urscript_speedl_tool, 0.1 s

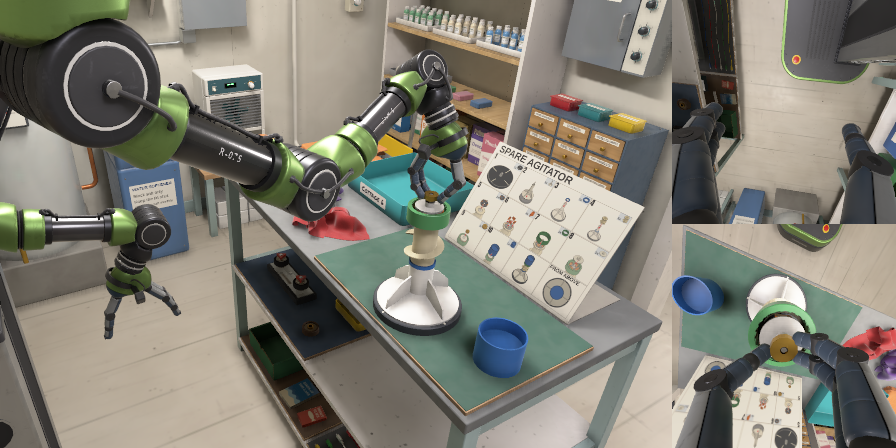R 210 483 972, -7 100 5, -83 -8 56, 21, tips 0 -21 145, 12 18 146, -12 16 146. L -408 802 935, 9 99 5, -86 10 -50, 126, tips 0 75 145, 12 -74 147, -12 -74 147. Base. Camera 1645, 2 50 87, 100 -3 0

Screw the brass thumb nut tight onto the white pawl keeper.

speedl(in_tool([-0.004, -0.004, -0.001, -0.06, 0.07, 0.11]), a=5) # right
rq_move(243) # right
set_thumb([0.000, 0.000, 0.000]) # right
set_index([0.000, 0.000, 0.000]) # right
set_middle([0.000, 0.000, 0.000]) # right
speedl(in_tool([0.000, 0.000, 0.000, 0.00, 0.00, 0.00]), a=5) # left
rq_move(0) # left
set_thumb([0.000, 0.000, 0.000]) # left
set_index([0.000, 0.000, 0.000]) # left
set_middle([0.000, 0.000, 0.000]) # left
set_base([0.000, 0.000, 0.00])
